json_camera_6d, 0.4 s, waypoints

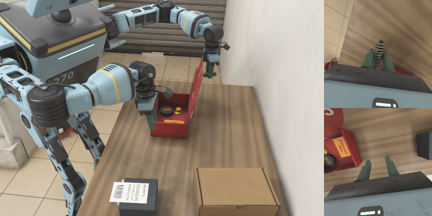R -32 54 1033, 16 82 54, -13 57 -81, 41. L 237 -169 1406, -1 83 56, 17 56 -81, 26. Base. Camera 799, 1 -82 -58
{"right": {"position": [-0.032, 0.054, 1.033], "rotation": [0.978, -0.064, -0.200, -0.130, 0.565, -0.815], "gripper": 0.041}, "left": {"position": [0.237, -0.169, 1.406], "rotation": [0.985, -0.091, 0.146, 0.172, 0.557, -0.812], "gripper": 0.026}, "base": [0.000, 0.000, 0.000]}

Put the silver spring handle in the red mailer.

{"right": {"position": [-0.032, 0.054, 1.033], "rotation": [0.978, -0.064, -0.200, -0.130, 0.565, -0.815], "gripper": 0.041}, "left": {"position": [0.161, -0.194, 1.443], "rotation": [0.994, -0.049, 0.095, 0.106, 0.560, -0.822], "gripper": 0.022}, "base": [0.000, 0.000, 0.000]}
